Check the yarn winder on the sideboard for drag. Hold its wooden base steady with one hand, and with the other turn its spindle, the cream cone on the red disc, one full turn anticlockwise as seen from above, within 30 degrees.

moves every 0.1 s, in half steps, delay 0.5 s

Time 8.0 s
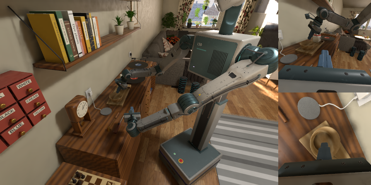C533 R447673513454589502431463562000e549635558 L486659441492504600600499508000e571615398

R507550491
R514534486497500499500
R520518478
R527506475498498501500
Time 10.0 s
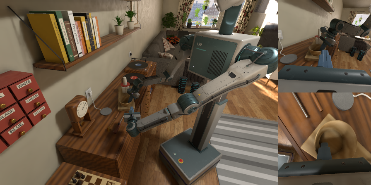C533 R479690495459591492426472561000e574648553 L486659442492504600600499508000e571615398

hold
hold
R509498497
hold
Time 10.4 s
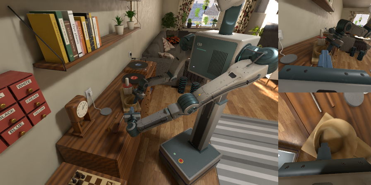C533 R490690493460591489425475561000e583649554 L486659441492504600600499508000e571615398

hold
R501480502497500499500
R493460505495500498500
R484428510495496498500
R476410517497490497512
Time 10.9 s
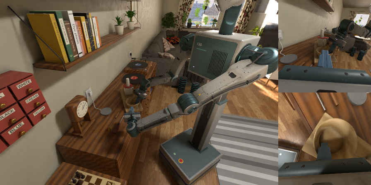C533 R492689492461591488424475561000e585649555 L486659442492504600600499508000e571615398

R472404529505480496500
R468408541513468493525
R468410547519460493500
R467408552520458491533
R469406562519460487500
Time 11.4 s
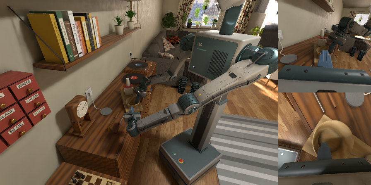C533 R491683493462591486423478560000e578644561 L486659441492504600600500508000e571615398

R468404577519468483512
R468410596520482478500
R468420609517498475513
R470436614514514474500
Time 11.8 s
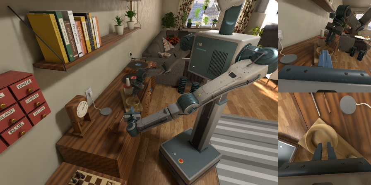C533 R485668500468594486413477544034e562630574 L486659442492504600600499508000e570615398

R471452616512528474512
R473466611511534477500
R474480607509534478500
R478492601508524480500
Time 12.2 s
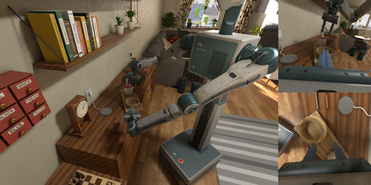C533 R480653513480598492405482526059e548604588 L486659441492504600600499508000e570615398

R482502593508514480500
R491508577507504483500
R497508558504500488500
R502504535504500492500
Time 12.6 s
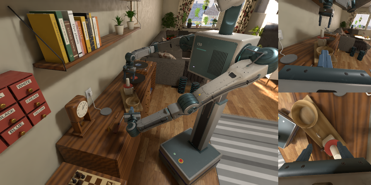C533 R474645532494600501408494539074e543582595 L486659441492504600600499508000e571616398

hold
hold
hold
hold
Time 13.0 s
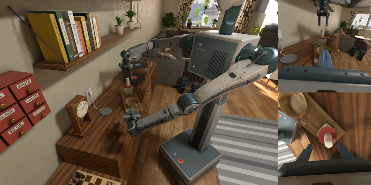C533 R471646547506600504412503547074e542577595 L486659441492504600600499508000e571616398

hold
hold
R507496502
hold
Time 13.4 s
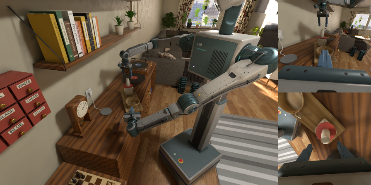C533 R471647550508600506412504547074e542578595 L486659441492504600600499508000e571615398

hold
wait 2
R503514501495494504500
R503532501492488507490
R501552502491482512500
